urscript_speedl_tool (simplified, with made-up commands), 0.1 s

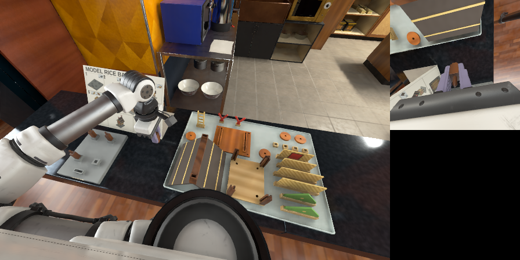R -143 460 325, 1 100 0, -23 1 -97, 17. Base. Head 8 52. Camera 649, 0 79 61, 100 0 0

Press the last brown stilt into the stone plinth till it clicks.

speedl(in_tool([-0.219, 0.066, 0.067, 0.00, 0.00, 0.00]), a=5)
rq_move(255)
set_base([0.000, 0.000, 0.00])
set_head([0.00, 0.00])
